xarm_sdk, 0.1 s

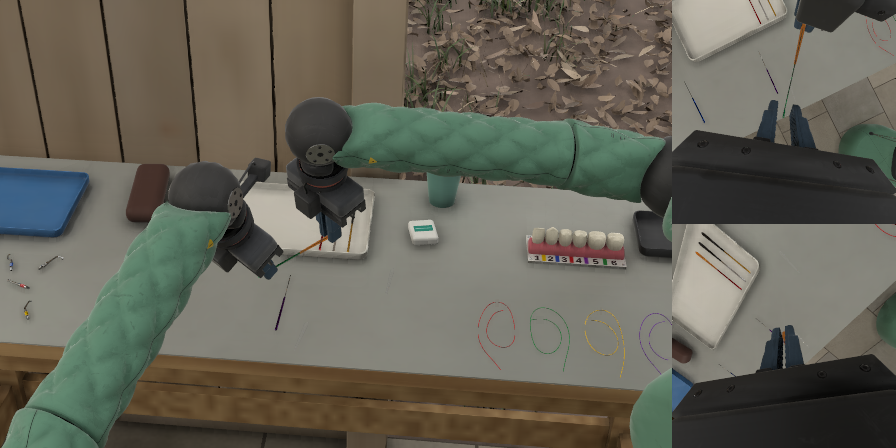R 809 -388 163, 11 -25 -96, -99 9 -14, 6. L 821 -255 174, 9 -51 -85, -99 6 -14, 18. Camera 27 538 1069, 51 -62 -59, -77 -64 0
right.set_servo_cartesian([808.5, -388.4, 163.5, -172.0, -13.4, -97.2])
right.set_gripper_position(44)
left.set_servo_cartesian([820.7, -255.4, 174.4, -171.0, -30.2, -97.9])
left.set_gripper_position(141)

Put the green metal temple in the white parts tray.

right.set_servo_cartesian([824.5, -414.9, 151.0, -172.0, -13.4, -95.5])
right.set_gripper_position(0)
left.set_servo_cartesian([839.7, -240.6, 181.1, -172.5, -29.6, -93.6])
